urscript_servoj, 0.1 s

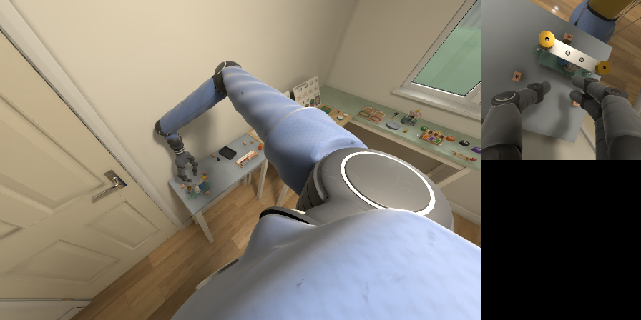R joints 88 26 -126 75 -64 23 29, 763 -239 89, -34 4 -94, -32 93 15, 36, tips 0 -30 176, 15 28 178, -15 28 178. Torso joints 923. Base. Head -43 49. Camera 116 -60 935, 48 -45 -76, -68 -73 0
servoj([1.5283, 0.4516, -2.2076, 1.3120, -1.1135, 0.4058, 0.5090])
rq_move(195)
set_thumb([0.000, -0.030, 0.176])
set_index([0.015, 0.028, 0.178])
set_middle([-0.015, 0.028, 0.178])
set_torso([0.923])
set_base([0.000, 0.000, 0.0000])
set_head([-0.7545, 0.8518])

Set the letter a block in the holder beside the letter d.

servoj([1.5139, 0.4033, -2.1665, 1.3136, -1.1362, 0.3264, 0.4251])
set_thumb([0.000, -0.029, 0.177])
set_torso([0.921])
set_base([0.000, 0.000, -0.0002])
set_head([-0.7531, 0.8514])
